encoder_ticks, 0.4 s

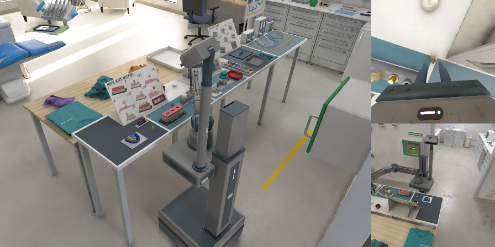R joints 38 56 -7 55 6 70 -74, 569 -446 58, 0 0 -100, 49 -87 0, 29. Torso joints 501. Base. Camera -815 1036 1179, 56 -57 -60, -70 -71 3
2480,2681,1966,2670,2118,2844,1209,29,501,0,0,2048

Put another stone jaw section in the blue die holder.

2482,2694,1974,2679,2113,2821,1184,29,501,0,0,2048
